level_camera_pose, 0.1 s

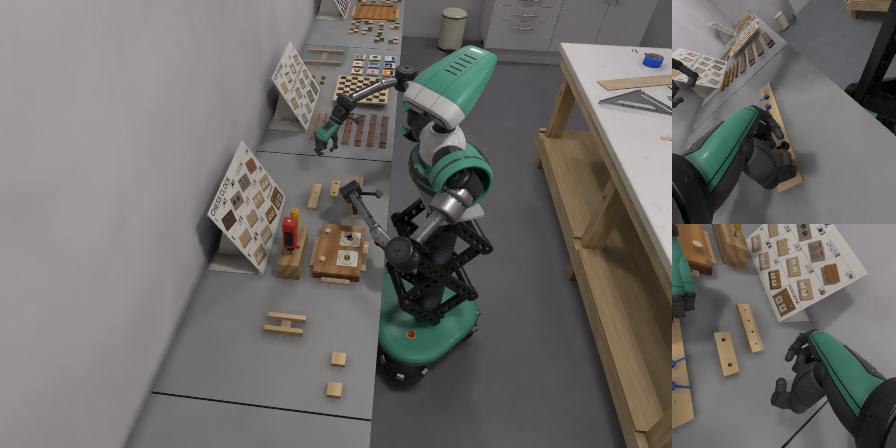R -32 1161 1677, -1 100 1, -81 0 -58, 16, tips 17 25 107, 17 69 108, 6 43 74, -10 41 66, -22 39 60. L 87 1281 1472, 1 100 7, -13 7 -99, 10, tips 17 -29 106, 17 -65 108, 7 -43 74, -10 -40 66, -21 -39 60. Base. Camera 2155, 0 68 73, 100 -1 0
R492790669499600501419500442016t500500500i500500500m500500500r500500500l500500500 L522820618501600507487507401010t500500500i500500500m500500500r500500500l500500500 B500500500

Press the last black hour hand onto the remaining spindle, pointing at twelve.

Rm500501499r500500499
